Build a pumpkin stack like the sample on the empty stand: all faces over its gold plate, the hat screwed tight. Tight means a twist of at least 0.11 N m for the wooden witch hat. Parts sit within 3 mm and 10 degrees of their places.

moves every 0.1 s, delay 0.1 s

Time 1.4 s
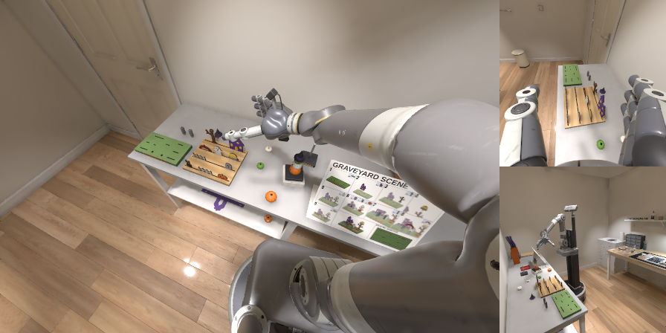C555 R498603372423537553556498583152t500408676i530590678m500590678r470590678e547525252

hold
R500498500
R500493500e500493500
R500487500e500486501
R500481500e500481500
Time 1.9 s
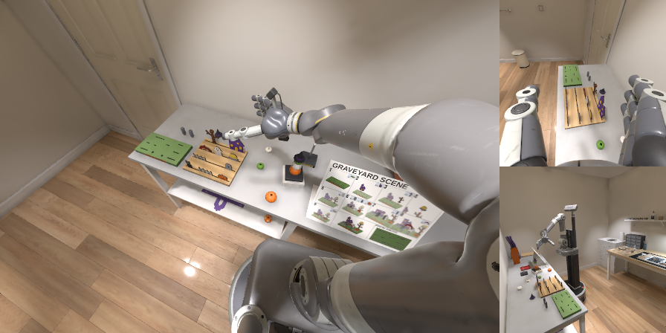C555 R498603372423537553556498583152t500408676i530590678m500590678r470590678e547526252

R500476500e500480498
R500474500e500479497
R500476500e500479498
R501479500e500479500
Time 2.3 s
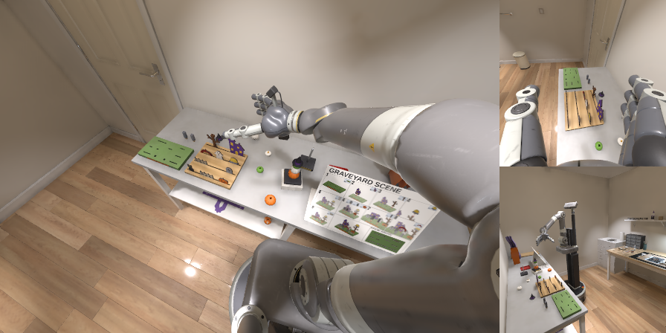C555 R498601372424537553556498583152t500408676i530590678m500590678r470590678e547526251

R501480500e500479501
R500480500e500479501
R500480500e500480501
R500481500e500480500
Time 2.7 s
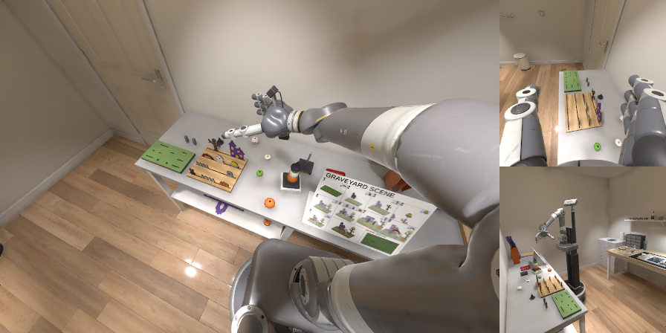C555 R498601372423537553556498583152t500408676i530590678m500590678r470590678e547526251

R500480500e500480500
R500480500e500480500
R500480500e500480500
R500481500e500480500
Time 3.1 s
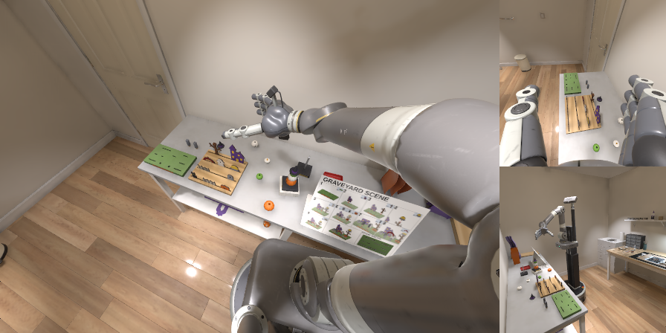C555 R498601372424537553556498583152t500408676i530590678m500590678r470590678e547526251

R500482500e500480501
R500487500e500480504
R500494500e500488504
hold
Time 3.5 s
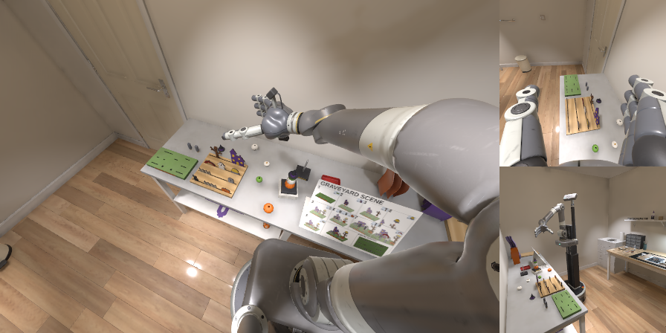C555 R498603372424537553556498583152t500408676i530590678m500590678r470590678e547526252

hold
hold
hold
hold
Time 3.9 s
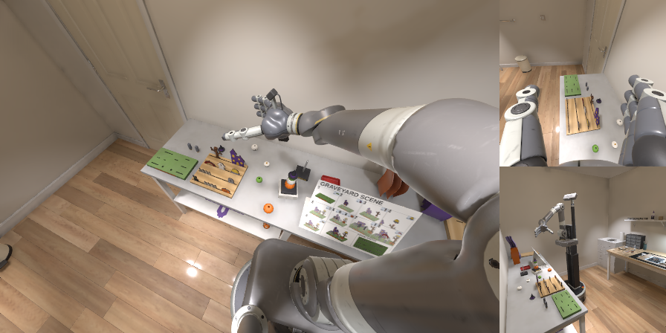C555 R498603372423537553556498583152t500408676i530590678m500590678r470590678e547525252

B500500503
B500500510
B500500519
B500500528
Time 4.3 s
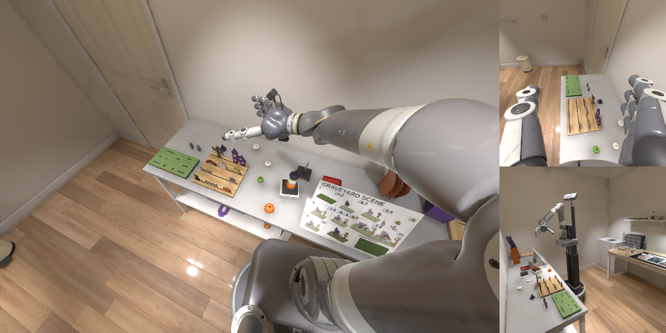C555 R498603372423537553556498583152t500408676i530590678m500590678r470590678e547525252

R499500499 B500500536
B500500544
B500500551
R499499500 B500500558
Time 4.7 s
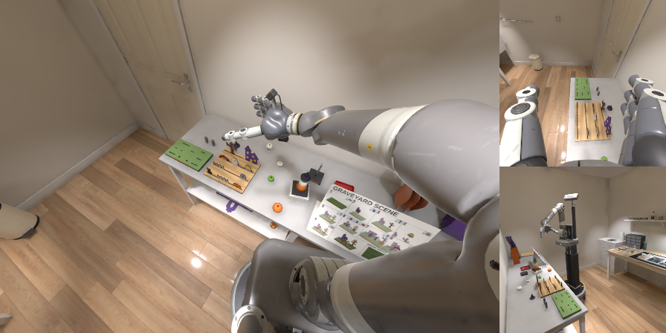C555 R498603372423537553556498583152t500408676i530590678m500590678r470590678e547525252

B500500564
B500500569
B500500573
B500500577
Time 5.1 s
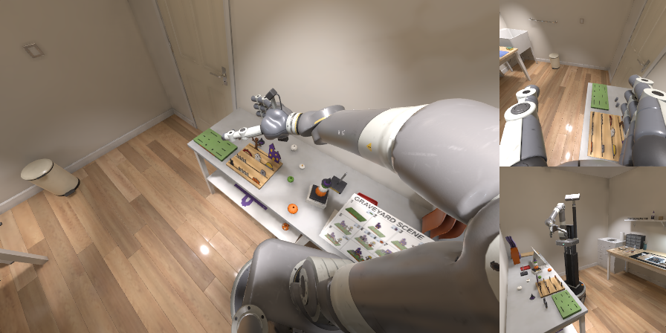C555 R497603372423537552556498583152t500408676i530590678m500590678r470590678e547525252

B500500579
B500500580
R500500499 B500500580
B500500580
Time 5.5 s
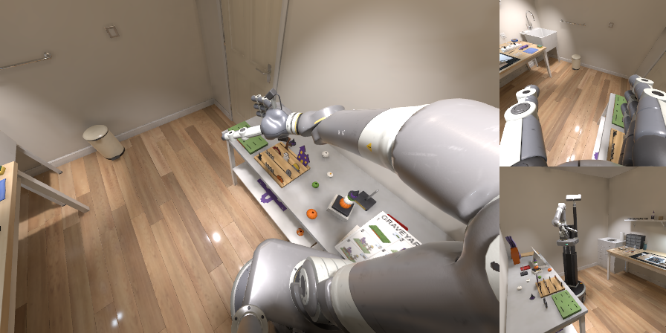C555 R497603372423537553556498583152t500408676i530590678m500590678r470590678e547525252

R500500500 B500500578
B500500576
B500500572
B500500568
